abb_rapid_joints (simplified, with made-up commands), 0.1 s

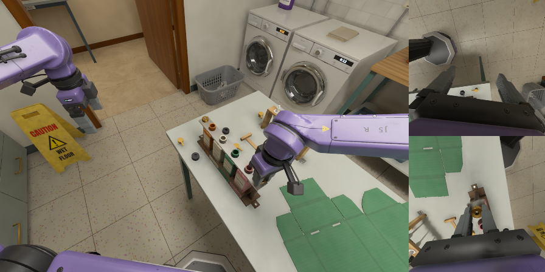R joints 131 41 53 128 88 79 -160, 375 -125 165, 0 0 -100, -52 86 0, 24. L joints 153 69 34 103 -35 -110 -11, 465 401 257, 0 0 -100, 94 33 0, 94. Torso joints 800. Base. Camera 126 10 650, 62 8 -78, 13 -99 0
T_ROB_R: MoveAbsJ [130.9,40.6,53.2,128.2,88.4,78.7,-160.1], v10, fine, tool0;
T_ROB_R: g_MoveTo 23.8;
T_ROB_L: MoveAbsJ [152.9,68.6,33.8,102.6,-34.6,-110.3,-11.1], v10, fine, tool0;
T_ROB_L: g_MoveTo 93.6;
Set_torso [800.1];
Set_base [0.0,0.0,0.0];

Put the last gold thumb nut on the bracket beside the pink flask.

T_ROB_R: MoveAbsJ [130.4,40.4,52.9,128.3,87.9,78.0,-169.0], v40, fine, tool0;
T_ROB_R: g_MoveTo 0.1;
Set_base [0.1,0.0,0.0];
